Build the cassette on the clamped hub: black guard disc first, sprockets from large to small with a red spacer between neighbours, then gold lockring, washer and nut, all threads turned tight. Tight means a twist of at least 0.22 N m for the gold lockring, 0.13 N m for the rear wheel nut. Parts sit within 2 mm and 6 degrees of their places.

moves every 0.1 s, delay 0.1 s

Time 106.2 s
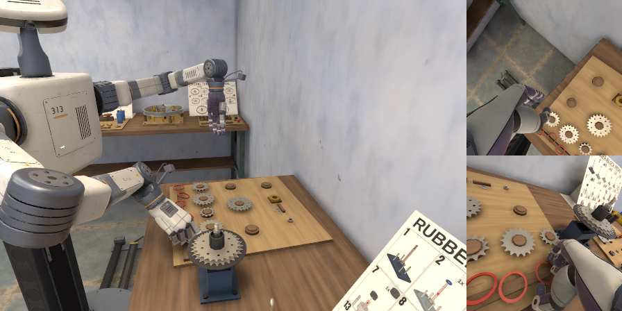C522 R464629413511598518585500447029t516517607i516578607m506544574r490540566l478539560e427557340 L487573512500574433497433426031t524443617i521397625m504397625r488396622l472398603e422539574

hold
Rt501505500i501495500
hold
hold
Rt500499500i500499500
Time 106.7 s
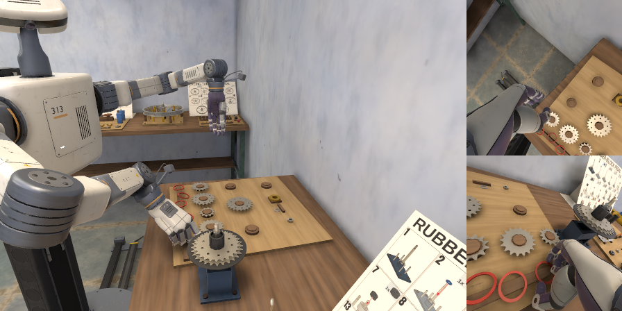C522 R464629413511598518585500447024t517520607i517574607m506544574r490540566l478539560e426557340 L487573512500574433497433426031t524443617i521397625m504397625r488396622l472398603e422539574

Rt500501499i500498499m500500498r500500498l501500498
Rm500500497r500500497
Rt500503499i500497499l501500497
R500499500i500498500m500500497r500500497
R500497500t500503500i500497500m500500497r500500497l500500498
R500495500m500500497l500500498
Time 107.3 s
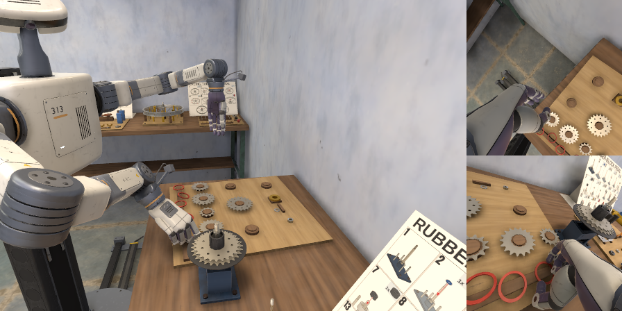C522 R464629413511598518585500447023t517520606i517573607m506544571r490540563l479539557e426556340 L487573512500574433497433426031t524443617i521397625m504397625r488396622l472398603e422539574

R500493500t500503500m500500497r500501498l500501498
R500488500t500504499i500497499r500501498
R500484500l500501499
R500487500r499501499l500501499
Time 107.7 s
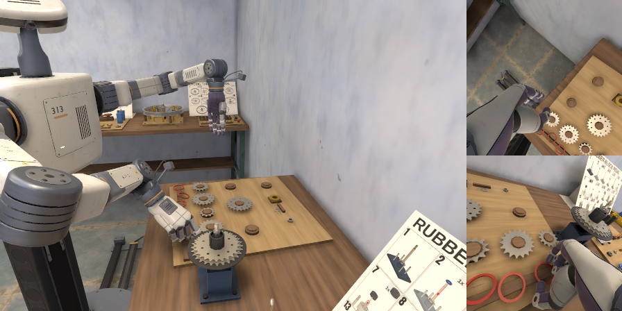C522 R464626413511598518585500447023t516521607i517573607m506544567r490541560l479540554e426555339 L487573512500574433497433426031t524443617i521397625m504397625r488396622l472398603e422539574

hold
hold
hold
R504491496
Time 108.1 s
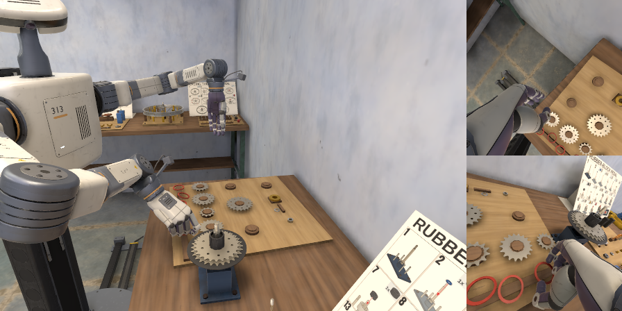C522 R464623413511598518585500447023t516521606i516573607m506544567r490541559l478541554e426553339 L487573512500574433497433426031t524443617i521397625m504397625r488396622l472398603e422539574

R507480491501499500500e494483488
R511469486e491475484
R513464482501498499500e487473481
R515459480e484473479 Le500501500
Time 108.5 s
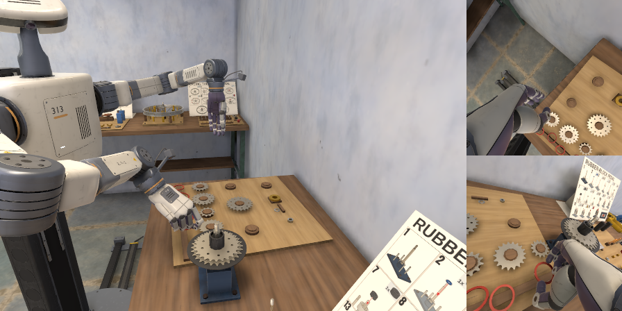C522 R467614409511598519586500448023t516521606i516573607m506544567r490541559l478541554e424548335 L487573512500574433497433426031t524443617i521397625m504397625r488396622l472398603e422539574

R517455478501498500500e481472479
R518454477501498500500e480473481
R518455476e479475481
R521459472501499499500
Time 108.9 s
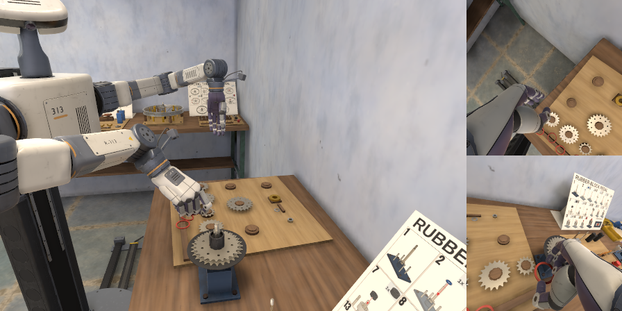C522 R474597400511597520587500451023t516521606i516573607m506544567r490541559l478541554e417537327 L487573512500574433497433426031t524443617i521397625m504397625r488396622l472398603e422539574

R525465468500498499500
R529479462500498499500
R530492460501498499500
R526509465e487507489
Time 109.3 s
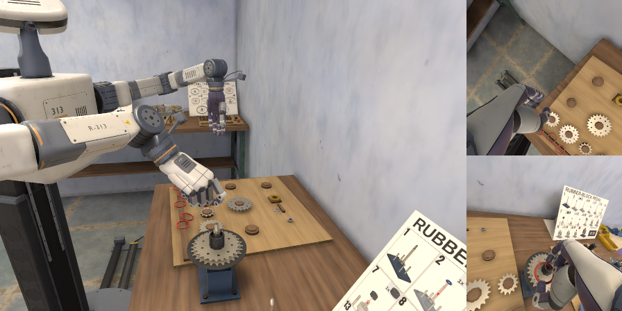C522 R484585387512597521588500453023t516521606i516573607m506544567r490541559l478541554e409532321 L487573512500574433497433426031t524443617i521397625m504397625r488396622l472398603e422539574

R518521475501499499500e493509494
R510527487
R504525495500499499500
R501520499
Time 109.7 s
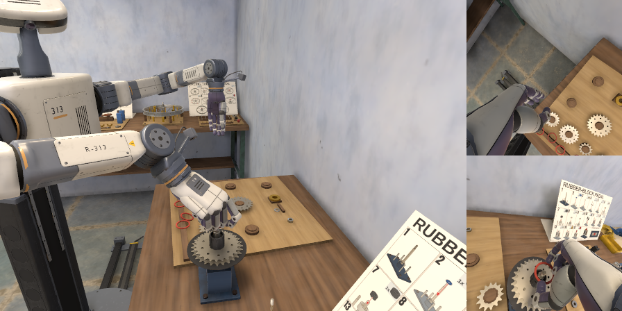C522 R490593378512597522589500454023t516521606i516573607m506544567r490541559l478541554e405535318 L487573512500574433497433426031t524443617i521397625m504397625r488396622l472398603e422539574

R500516499
R500509500
hold
hold
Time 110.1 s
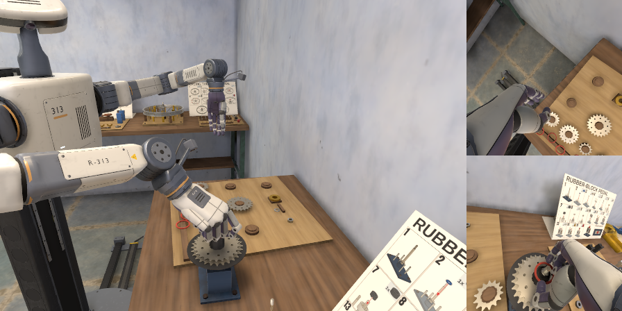C522 R490598378512597522589499455023t516521606i516573607m506544567r490541559l478541554e405539318 L487573512500574433497433426031t524443617i521397625m504397625r488396622l472398603e422539574

hold
hold
R499501500503500498500
R499502500505500497500
R499503499
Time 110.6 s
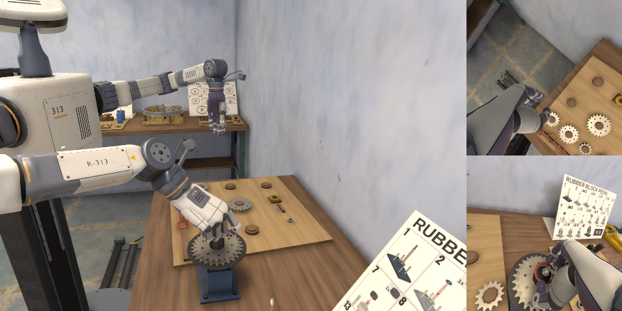C522 R490598378514596524589499454023t516521606i516573607m506544567r490541559l478541554e405539318 L487573512500574433497433426031t524443617i521397625m504397625r488396622l472398603e422539574

R500503500
R501503500500500499500
R500504500
R500505500
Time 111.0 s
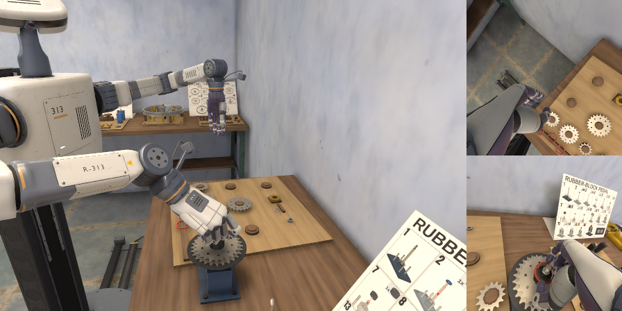C522 R490599378515595526589498454023t516521606i516573607m506544567r490541559l478541554e403540317 L487573512500574433497433426031t524443617i521397625m504397625r488396622l472398603e422539574

R499505500
R500504500
R500503500
hold
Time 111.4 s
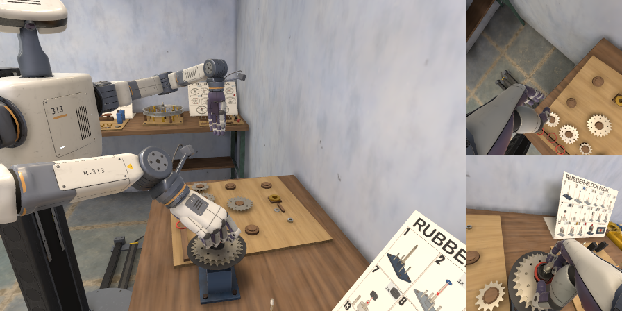C522 R490601378516595526589498454023t516521606i516573607m506544567r490541559l478541554e403541317 L487573512500574433497433426031t524443617i521397625m504397625r488396622l472398603e422539574

R500501500
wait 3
Rt500502500i500498500
Rt500499500i500499500
Rt500498500i500502500
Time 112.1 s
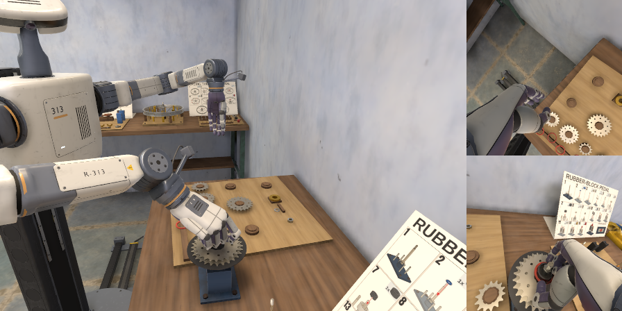C522 R490602378516595526589498454023t516521607i516573608m506544567r490541559l478541554e403542317 L487573512500574433497433426031t524443617i521397625m504397625r488396622l472398603e422539574

Rt498496500i499505499
Rt499496501i499505500
Rt500497500m500500503r500500502l500499502
Ri500501500m500500505r500501503l500499504
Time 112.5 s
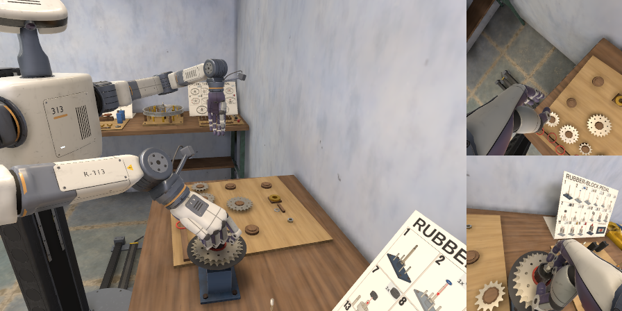C522 R490602378516595526589498454029t515517607i516578607m506544567r490541559l478541554e403542317 L487573512500574433497433426031t524443617i521397625m504397625r488396622l472398603e422539574

Rm500500506r500500504
R500499500l501499503
Rm500500503r500500502l501499502
R500495500r500500502l501500501
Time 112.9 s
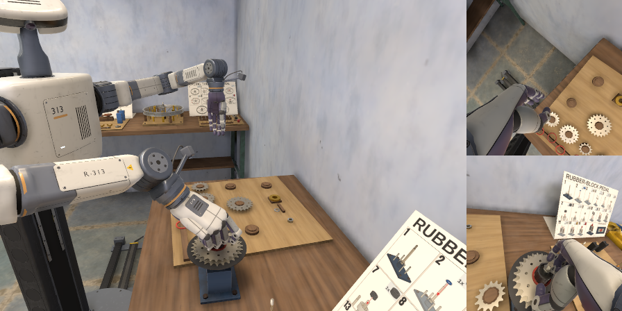C522 R490602378516595526589498454030t516516607i516578607m506544573r490541563l478540558e403542317 L487573512500574433497433426031t524443617i521397625m504397625r488396622l472398603e422539574

R500489500l500500501
R500482500r500499501e499489500
R500476500r500499501e498487499
R500472500e498485500
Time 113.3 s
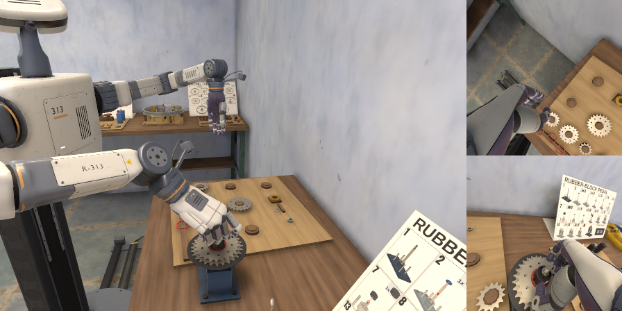C522 R490598378516595526589498455030t516516607i516578607m506544574r490541565l478539559e403540317 L487573512500574433497433426031t524443617i521397625m504397625r488396622l472398603e422539574

R500471500 Le499496500
R499480500
R500489500
hold
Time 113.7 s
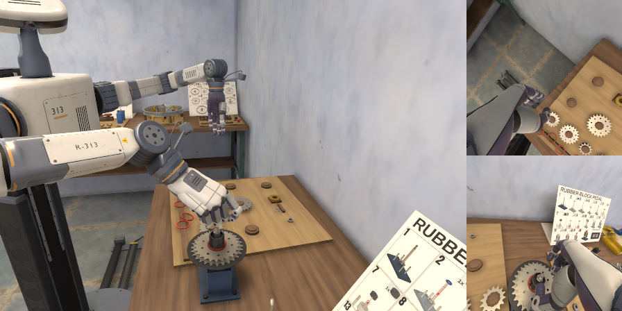C522 R490587378516595526589498454030t516516607i516578607m506544574r490540566l478539559e402534316 L487572512500574433497433426031t524443617i521397625m504397625r488396622l472398603e422538574

hold
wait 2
Rt500499501i500501502m500500501
Rt501495508i500507510m499501511r500500503l501500501
Rt502487515i502517517m498511533r500501525l502497515
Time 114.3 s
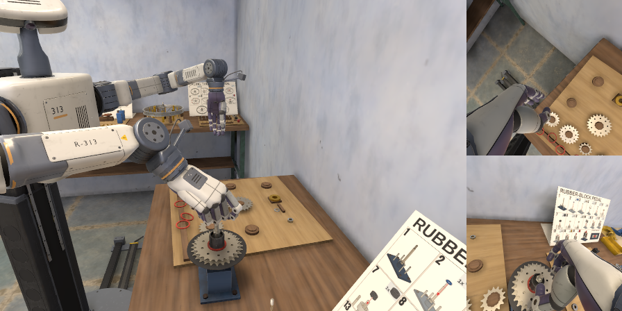C522 R490587378516595526589498454030t516516607i516579608m506544575r490540566l478539559e402534316 L487573512500574433497433426031t524443617i521397625m504397625r488396622l472398603e422538574

Rt499478515i503522514m498541547r498526551l499509539
Rt498478509i504516508m498555540r496555552l494540547
Rt499485503i504507502m500546519r497557532l491562530
Rt499494500i503504500m500525503r500540507l494552508
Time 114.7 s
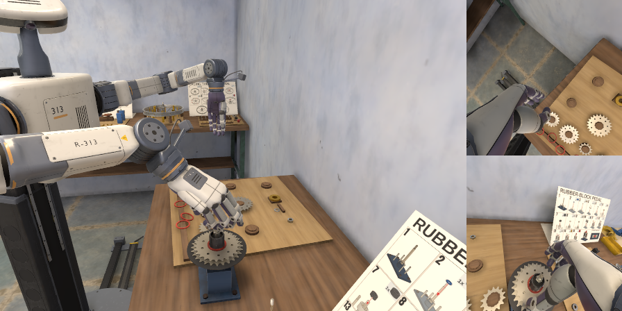C522 R490587378516595526589498454087t516492624i519602625m504587626r487574621l475559606e402534316 L487573512500574433497433426031t524443617i521397625m504397625r488396622l472398603e422538574

Rt499497499i501503499m500513499r501521498l498531493
Rl500512495
Rr500507499
R501499503502503502500t500502501i500501500m500498500r500499500l500501500 L501502498
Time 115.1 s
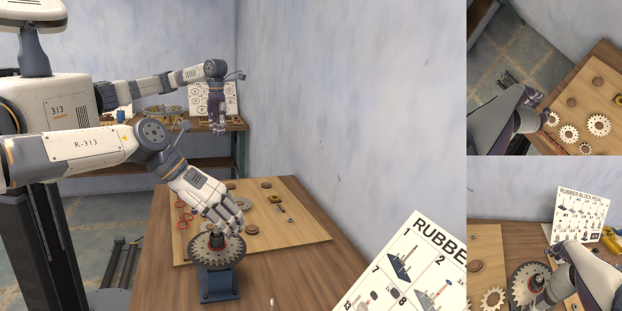C522 R490587378516595526589498454096t515488623i521602625m504606626r487605622l471603603e402534316 L487573512500574433497433426031t524443617i521397625m504397625r488396622l472398603e422538574

R502498509505509505500i500501500r500498500 L503504494500502500500
R504497518507513507500 L507508489500503500500
R506496527508515508500 L510511484499503500500
R507495534509516508500 L512514480499503500500
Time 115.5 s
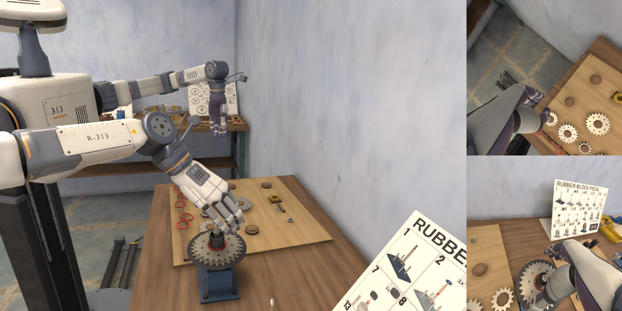C522 R491586383513594531582507444096t515490624i521602625m504603626r487604622l471603603e406533319 L489575509498574433495433426031t524443617i521397625m504397625r488396622l472398603e424538573

R507495539509516508500 L514515476499504500500
R507497541508516508500 L514516475500504500500
R508500542508516508500 L515517474500504500500
R508503541508516508500e529500535 L515517475500503500500
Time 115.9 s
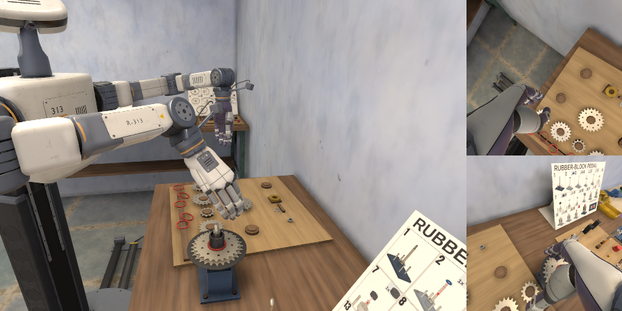C522 R494584398511591540566523429096t515491624i521602625m504603626r487604622l472602603e419532330 L494581499494574432491432427031t524443617i521397625m504397625r488396622l472398603e432539569

R508506541508516508500e526501535 L515517475499503500500
R507509540508515508500e523504534 L514517475499503500500
R507512540508515508500e521508534 L513517474500504499500
R507514540509516507500e519510534 L514516474500504499500
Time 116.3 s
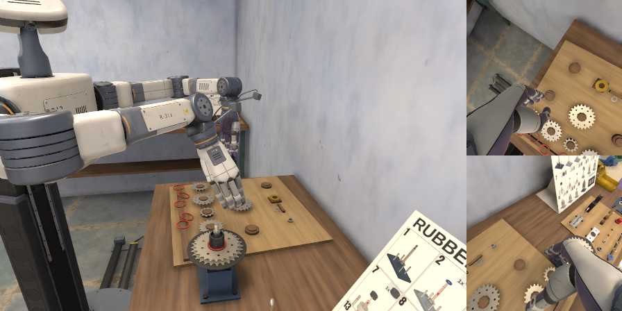C522 R497587415511587548546538420096t515491624i521602625m504603626r487604622l472602603e430533343 L499588489491573432488432428031t524443617i521397625m504397625r488396622l472398603e440541562

R507516539509516507500 L514518475500503500500
R507518538508516508500 L514519476499503500500
R507519537508516508500 L514519476499503500500
R506522536508515508500 L513520477500503500500
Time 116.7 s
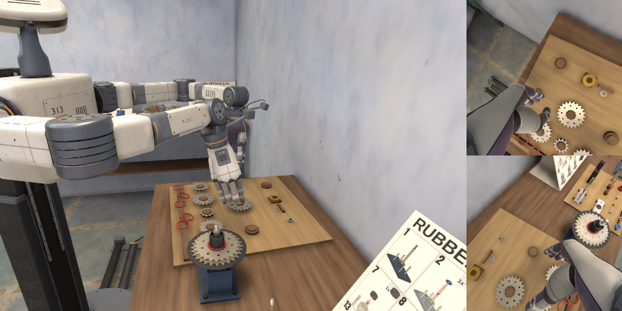C522 R501593431513582555523552418096t515491624i521602625m504603626r487604622l472602603e438538357 L504595479488573432484431429031t524443617i521397625m504397625r488396622l472398603e448543554

R505524535509515507500 L512521478500503499500
R505524531509516507500 L510522480500504499500
R504524525508516507500 L508521485499504500500
R503522518508516508500e502514518 L506519490
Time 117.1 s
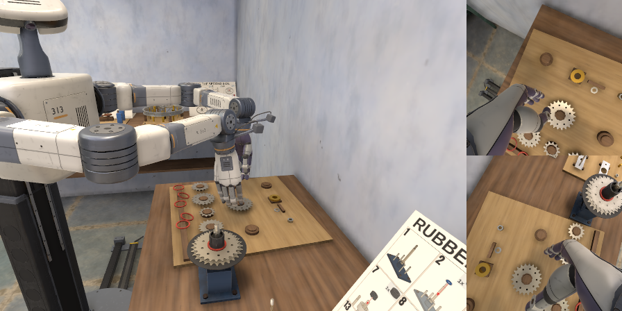C522 R504602444518577561500563422096t515491624i521602625m504603626r487604622l472602603e442546370 L509603470484572433481431430031t524443617i521397625m504397625r488396622l472398603e453547546

R501518513508516508500 L504515494
R501512507507512506500 L502510496500500499500
R500506503504506503500
R500501500 L500501499
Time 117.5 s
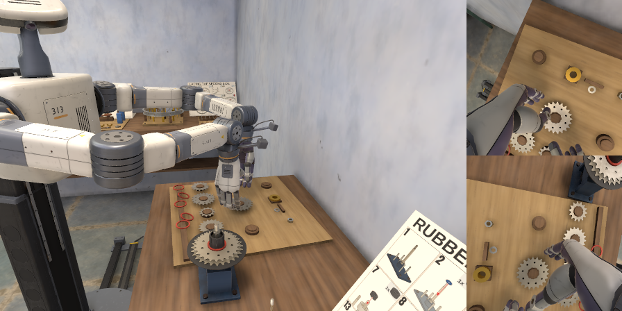C522 R504609449523572565480569431096t515491624i521602625m504603626r487604622l472602603e442552376 L510609468483572433480431431031t524443617i521397625m504397625r488396622l472398603e455550543

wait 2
Rt502508501
Rt503515502
Rt504529503
Rt504535500
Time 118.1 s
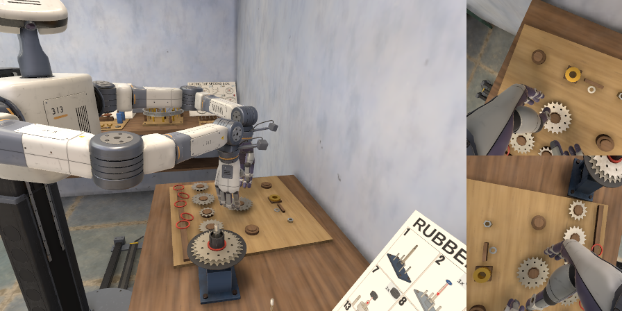C522 R504609449523572565479569431090t516498625i521602625m504603626r487604622l472602603e442552376 L510609468483572433479431431031t524443617i521397625m504397625r488396622l472398603e455550543

Rt504536496
Rt504536492
Rt503529491
hold
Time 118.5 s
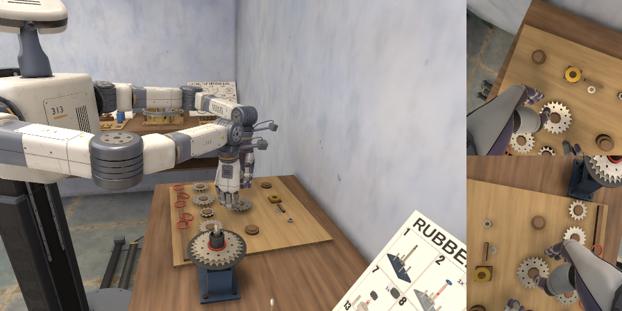C522 R504609449523572565479569431049t521539623i521602625m504603626r487604622l472602603e442552376 L510609468484572433479431431031t524443617i521397625m504397625r488396622l472398603e455550543

Rt501509496
hold
hold
R503506507 L498506493
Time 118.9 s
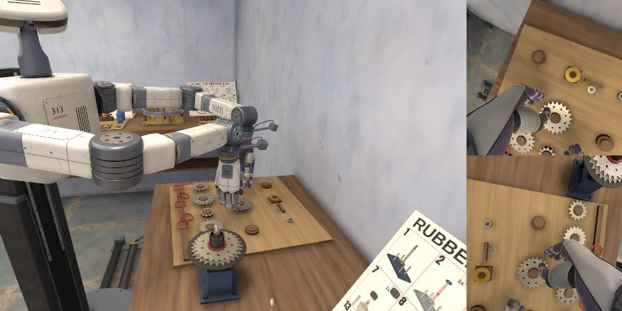C522 R504609449523572565479569431031t523557617i521602625m504603626r487604622l472602603e442552376 L510609468484572433479431431031t524443617i521397625m504397625r488396622l472398603e455550543

R505511513500501500500 L497512486
R504515512 L497516487
R503515506 L499515494
R501512501 L500512499e501501498
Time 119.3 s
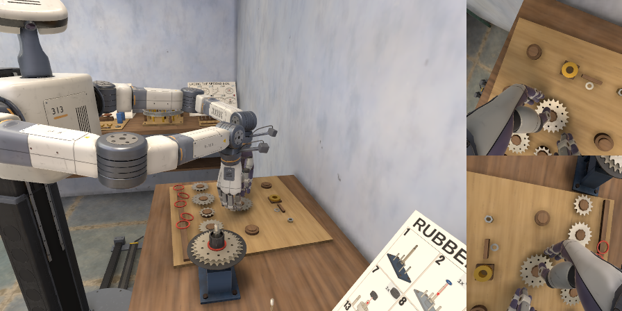C522 R506613453524572565479569431031t523557617i521602625m504603626r487604622l472602603e443554380 L509613464483572433479431431031t524443617i521397625m504397625r488396622l472398603e456552540

R500507501 L500507499
R501503504 L499503495
R502501509 L497501491
R502500509 L497500491
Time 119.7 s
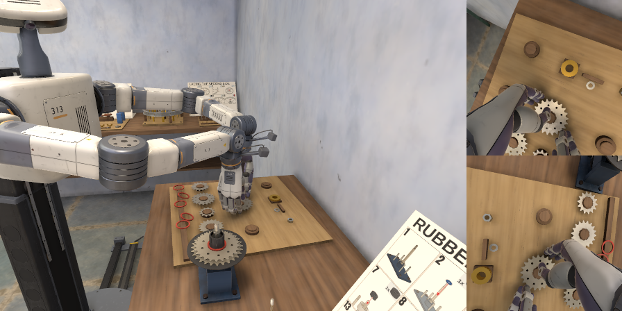C522 R506616454524572565479569431031t523557617i521602625m504603626r487604622l472602603e442556382 L509616462484572433479431431031t524443617i521397625m504397625r488396622l472398603e457552540

R502499507m500499500 L498499493
R501499505 L499499495
R501498504 L499498496
R501496503 L499496497
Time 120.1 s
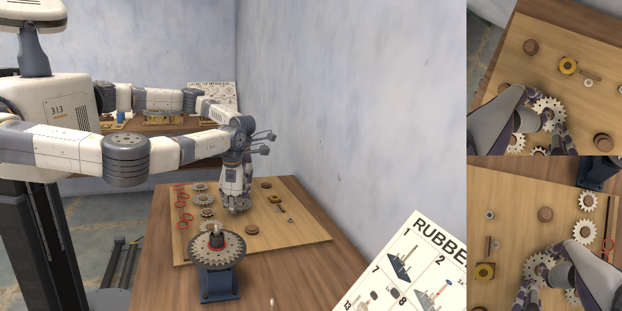C522 R507615455524573564478568430033t523557617i521602625m504608624r487604622l472602603e443556385 L508615461484573433479431430034t524443617i521397625m504392624r488396622l472398603e457552538

R501492503 L499492498
R500485503 L500486498
R500479502 L500479499
R499472501 L500472498
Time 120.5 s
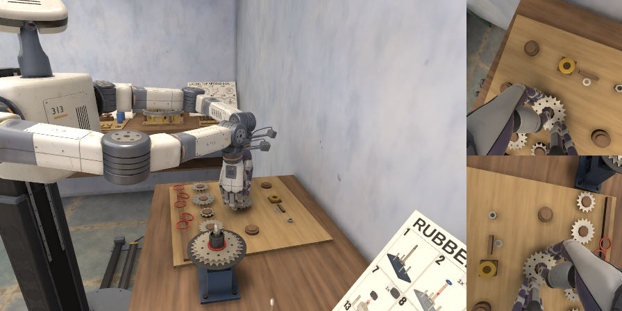C522 R507611456524573565479569431033t523557616i521602625m504608624r487604622l472602603e443554385 L508612461484573433479431430034t524443617i521397625m504392624r488396622l472398603e457551539

R500470501 L499469498
R500478501 L499478499
hold
L500499499
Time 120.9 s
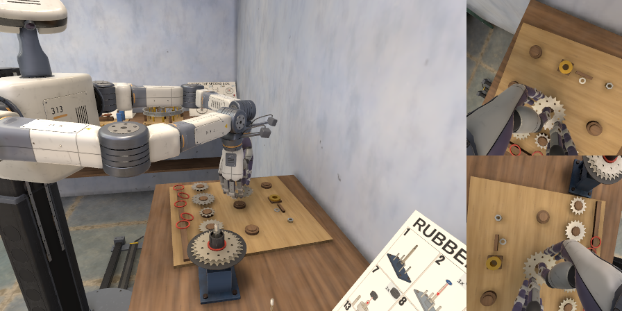C522 R507602456524572565479569431033t523557616i521602625m504608624r487604622l472602603e443549384 L508602461484573433479431430034t524443617i521397625m504392624r488396622l472398603e457547539

hold
hold
hold
R498493491e500492488 L498493488500501500500
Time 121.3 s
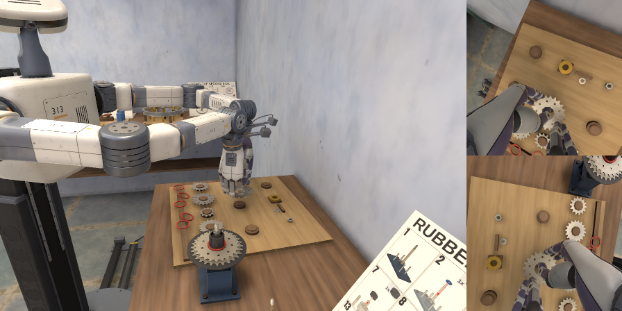C522 R507602456524572565479569431033t523557616i521602625m504608624r487604622l472602603e443549384 L508602461484573433479431430034t524443617i521397625m504392624r488396622l472398603e457547539

R496487480e499491476 L496487477
R495480467e497491465 L494480464
R493476460501501500500e495489460 L493476457500501501500
R493473455 L493473453
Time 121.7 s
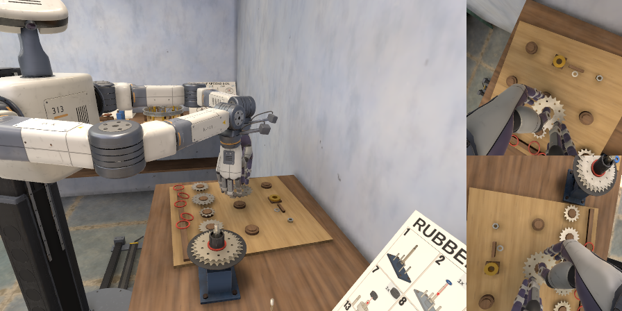C522 R505597447524572565479569431033t523557616i521602625m504608624r487604622l472602603e443547377 L507597452483573434479432430034t524443617i521397625m504392624r488396622l472398603e460545534

R492472453 L492472451
R492472452501501501500 L492471450499501500500e512484462
R492472452 L492471450e510482461
R492471452 L492471450500501500500e508483459
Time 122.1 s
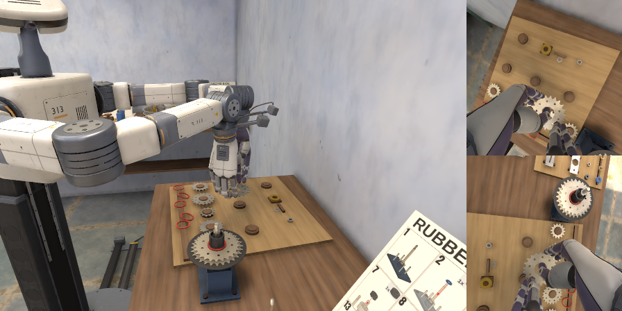C522 R502586428525572564477569431033t523557616i521602625m504608624r487604622l472602603e438542360 L503586433482573434478432430034t524443617i521397625m504392624r488396622l472398603e465541520

R492472453 L491473450e506486457
R492472452501500500500 L492473449e504483453
R492475451 L492476448499501501500
R491479448501501500500 L491480446
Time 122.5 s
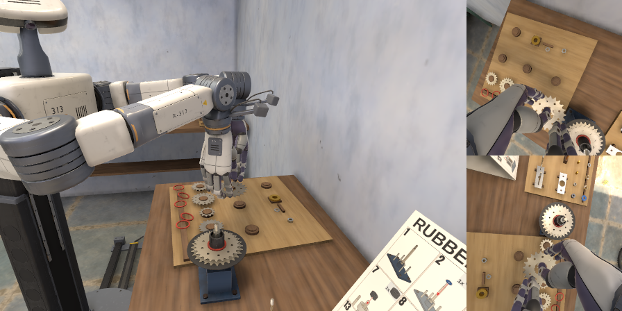C522 R498575409525572565477569432033t523557616i521602625m504608624r487604622l472602603e431537345 L500575414481573435478432430034t524443617i521397625m504392624r488396622l472398603e467534503

R491484447 L491485445
R491492445501501501500 L490492443
R491499446e475501471 L491499444500501500500
R492510453e476505474 L492510451
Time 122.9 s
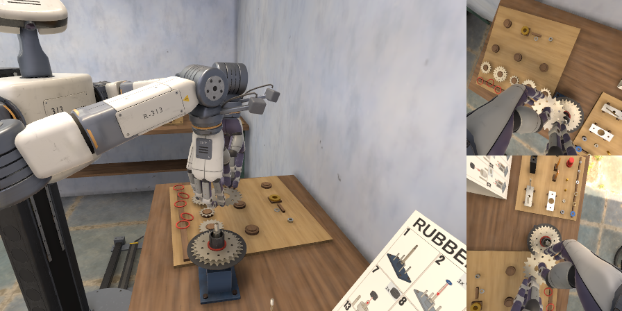C522 R494570388525572565475569432033t523557616i521602625m504608624r487604622l472602603e422536333 L495570392480573435478432430034t524443617i521397625m504392624r488396622l472398603e465530482

R494519462501501500500e478509478 L494519460
R497525477 L496525476499500500500
R499526490 L498526488
R500523499 L500523497
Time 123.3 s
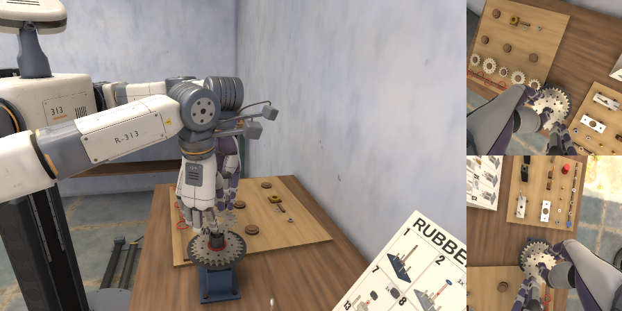C522 R492577374525572565474570433033t523557616i521602625m504608624r487604622l472602603e414539324 L493578379479574436477433430034t524443617i521397625m504392624r488396622l472398603e460533466

R500518501 L500518499499500501500
R500510501 L500510499
hold
hold
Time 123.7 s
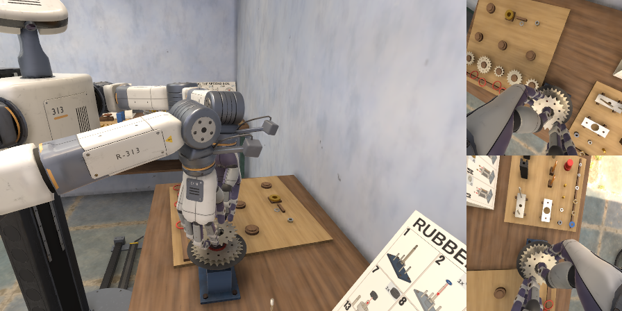C522 R492583374525572565474570433033t523557616i521602625m504608624r487604622l472602603e413542324 L493584378479573436477432430034t524443617i521397625m504392624r488396622l472398603e460537465

hold
R500502502 L500502500500500500500
R501503502501500500500 L500503500
R501504501 L500504499
R502503501 L501503499e500499500
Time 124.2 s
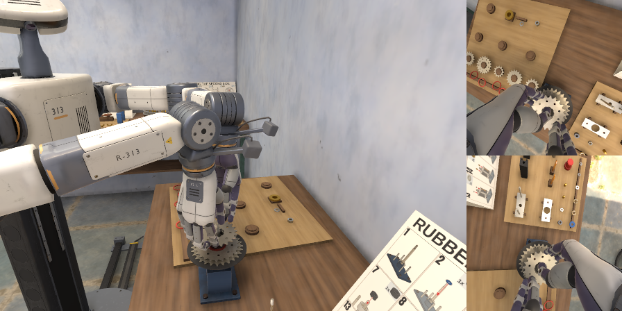C522 R492584374525572565474570433033t523557616i521602625m504608624r487604622l472602603e413543324 L493584379479574436477433430034t524443617i521397625m504392624r488396622l472398603e460537465

R501502502 L500502500e501497500
R499501502
R499501501 L499501500
L500501499
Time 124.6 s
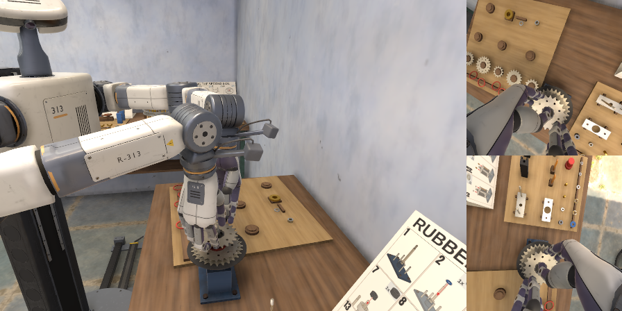C522 R492585374525572565474570433033t523557616i521602625m504608624r487604622l472602603e413543324 L493585379479574436477433430034t524443617i521397625m504392624r488396622l472398603e460537465

L500501499500500500500
hold
hold
hold
